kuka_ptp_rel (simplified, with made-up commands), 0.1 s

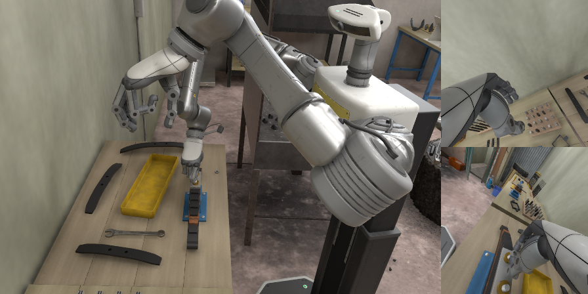R joints 107 60 -138 118 -149 -1 -120, 473 -203 157, 0 0 -100, 38 93 0, 3, tips 18 38 122, 19 66 123, 7 49 68, -11 46 60. L joints 96 70 -51 111 85 -97 62, 621 234 623, 0 0 -100, -100 0 0, 49, tips 13 -18 134, 25 -83 135, 6 -83 135, -11 -44 71. Torso joints 815. Base. Camera 624 850 939, -19 -83 -52, -98 19 5

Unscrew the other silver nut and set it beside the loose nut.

R: PTP_REL {A1 0.69, A2 0.01, A3 -0.43, A4 0.18, A5 0.13, A6 -0.23, A7 0.18}
R: GRIP(0.0)
L: GRIP(49.2)
